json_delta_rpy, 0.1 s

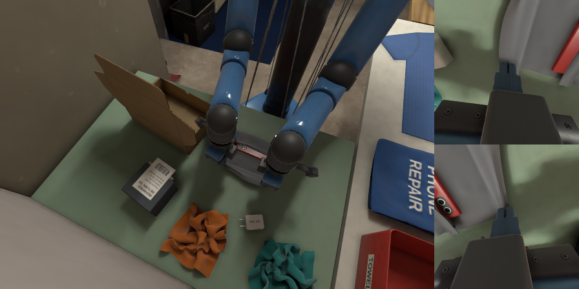R 631 -53 46, 4 1 -100, 99 -13 4, 2. L 633 111 45, 4 0 -100, -100 -4 -4, 1. Base. Camera 889 78 702, -41 -23 -88, -45 89 -2

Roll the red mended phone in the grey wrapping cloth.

{"right": {"position": {"x": -9.4, "y": -0.2, "z": 5.1}, "rotation": {"roll": -0.1, "pitch": -0.9, "yaw": 0.5}, "grip": 0.04}, "left": {"position": {"x": -9.8, "y": 0.0, "z": 5.7}, "rotation": {"roll": 0.2, "pitch": -0.7, "yaw": 0.0}, "grip": 0.04}}
